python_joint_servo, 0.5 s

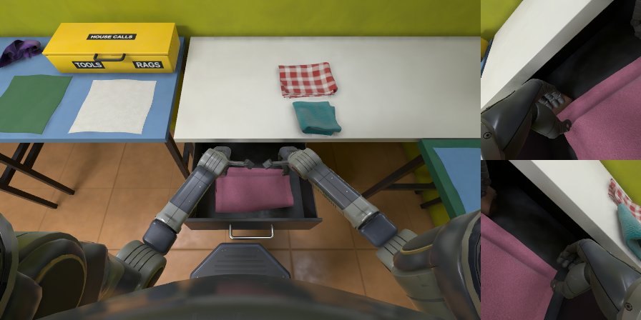R joints 64 27 -101 80 8 -49 38, 467 -166 684, -9 -1 -100, 99 5 -9, 35, tips 15 22 124, 21 72 125, 4 72 125, -13 72 122, -28 75 109. L joints 0 9 -29 74 -12 -53 32, 467 56 685, -9 1 -100, -99 5 9, 35, tips 15 -22 124, 21 -72 125, 4 -72 125, -13 -73 122, -27 -74 109. Torso joints 603. Base. Head 0 62. Camera 97 -1 1445, 47 0 -88, 0 -100 0
right.servo_j([1.122, 0.474, -1.771, 1.392, 0.133, -0.850, 0.661])
right.gripper.move(0.035)
right.move_thumb(0.015, 0.022, 0.124)
right.move_index(0.021, 0.072, 0.125)
right.move_middle(0.004, 0.072, 0.125)
right.move_ring(-0.013, 0.072, 0.122)
right.move_little(-0.028, 0.075, 0.109)
left.servo_j([-0.004, 0.151, -0.507, 1.296, -0.216, -0.934, 0.555])
left.gripper.move(0.035)
left.move_thumb(0.015, -0.022, 0.124)
left.move_index(0.021, -0.072, 0.125)
left.move_middle(0.004, -0.072, 0.125)
left.move_ring(-0.013, -0.073, 0.122)
left.move_little(-0.027, -0.074, 0.109)
torso.move(0.603)
base.move(0.000, 0.000, 0.000)
head.move(-0.001, 1.083)

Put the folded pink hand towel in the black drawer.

right.servo_j([1.217, 0.438, -1.858, 1.381, 0.079, -0.792, 0.675])
right.gripper.move(0.038)
right.move_thumb(0.015, 0.020, 0.124)
right.move_index(0.021, 0.074, 0.125)
right.move_middle(0.004, 0.073, 0.125)
right.move_ring(-0.013, 0.074, 0.122)
right.move_little(-0.028, 0.076, 0.109)
left.servo_j([-0.018, 0.098, -0.517, 1.291, -0.278, -0.882, 0.613])
left.gripper.move(0.038)
left.move_thumb(0.015, -0.020, 0.124)
left.move_index(0.021, -0.073, 0.125)
left.move_middle(0.004, -0.073, 0.125)
left.move_ring(-0.013, -0.074, 0.122)
left.move_little(-0.027, -0.076, 0.109)
head.move(-0.001, 1.081)
